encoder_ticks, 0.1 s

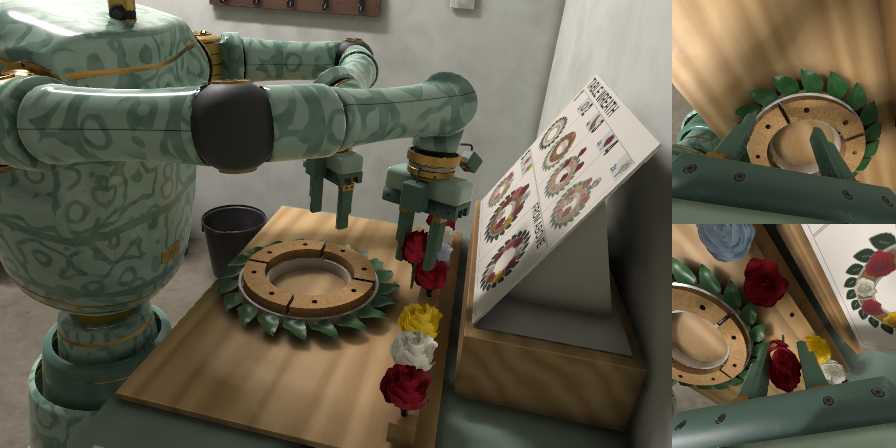R joints 111 9 -98 65 -120 114 -50, 592 -63 146, -4 -11 -99, 93 -37 1, 33. L joints 103 34 -92 121 124 -106 -9, 417 103 111, -2 -3 -100, 78 -63 0, 70. Torso joints 228. Base. Camera 647 -760 523, -22 87 -44, 96 26 5
3309,2146,929,2785,685,3349,1475,33,3224,2439,1007,3425,3461,846,1947,70,228,0,0,2048

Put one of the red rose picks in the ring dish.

3317,2216,947,2961,683,3357,1578,31,3219,2473,1024,3329,3484,834,1868,70,228,0,0,2048
